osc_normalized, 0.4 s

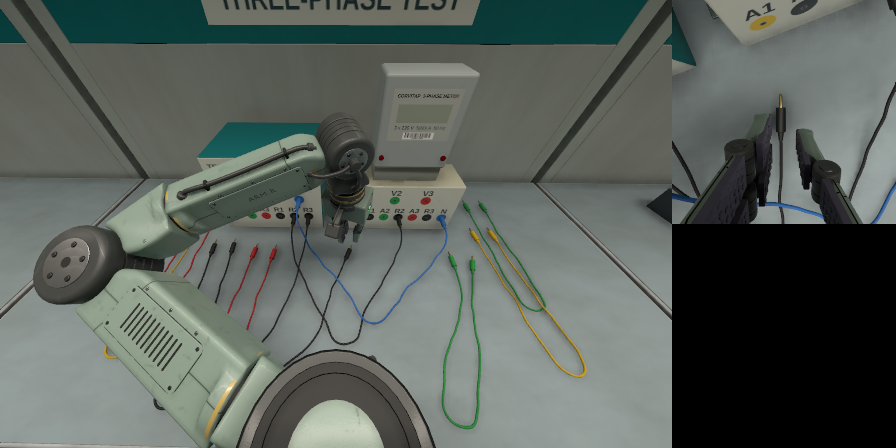R 585 -33 96, 20 -8 -98, -38 -93 0, 19. Base. Head 0 46. Camera 237 0 487, 70 0 -72, 0 -100 0

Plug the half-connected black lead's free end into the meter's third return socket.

[-0.003, 0.016, 0.000, 0.011, -0.002, -0.008, 0.68, 0.000, 0.000, 0.000, 0.000, 0.000]
